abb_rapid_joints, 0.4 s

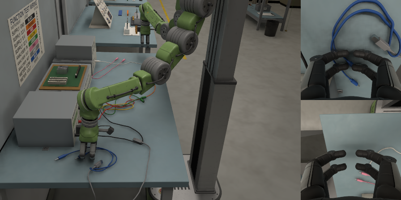R joints 64 -17 58 67 127 139 -27, 253 -544 86, -1 0 -100, -1 100 0, 20, tips 18 -18 131, 18 18 130, -18 18 130, -18 -19 131. L joints 38 25 16 49 150 105 19, 509 512 4, 8 0 -100, 0 100 0, 8, tips 18 12 131, 18 -12 131, -18 -12 131, -18 10 128. Torso joints 807. Base. Camera 354 1445 781, -7 -87 -49, -100 5 5
T_ROB_R: MoveAbsJ [63.6,-17.5,58.0,67.4,126.9,138.6,-27.2], vmax, fine, tool0;
T_ROB_R: g_MoveTo 20.2;
T_ROB_R: Set_thumb [18.3,-17.7,130.7];
T_ROB_R: Set_index [18.4,18.5,130.4];
T_ROB_R: Set_middle [-18.4,18.3,130.3];
T_ROB_R: Set_ring [-18.4,-18.5,130.5];
T_ROB_L: MoveAbsJ [37.6,25.3,16.3,48.8,149.8,104.9,19.3], vmax, fine, tool0;
T_ROB_L: g_MoveTo 8.0;
T_ROB_L: Set_thumb [18.5,12.0,130.5];
T_ROB_L: Set_index [18.4,-12.0,130.7];
T_ROB_L: Set_middle [-18.4,-12.4,130.8];
T_ROB_L: Set_ring [-18.4,9.9,127.7];
Set_torso [806.5];
Set_base [0.0,0.0,0.0];

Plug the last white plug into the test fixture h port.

T_ROB_R: MoveAbsJ [63.6,-17.4,58.0,67.4,126.9,138.6,-27.3], vmax, fine, tool0;
T_ROB_R: g_MoveTo 20.9;
T_ROB_R: Set_index [18.4,18.7,130.5];
T_ROB_R: Set_middle [-18.4,18.0,130.2];
T_ROB_R: Set_ring [-18.4,-18.8,130.7];
T_ROB_L: MoveAbsJ [40.2,16.6,21.9,55.9,146.5,111.6,13.7], vmax, fine, tool0;
T_ROB_L: g_MoveTo 7.7;
T_ROB_L: Set_thumb [18.5,12.5,130.5];
T_ROB_L: Set_index [18.4,-12.1,130.8];
T_ROB_L: Set_middle [-18.4,-11.6,130.7];
T_ROB_L: Set_ring [-18.4,13.4,131.5];
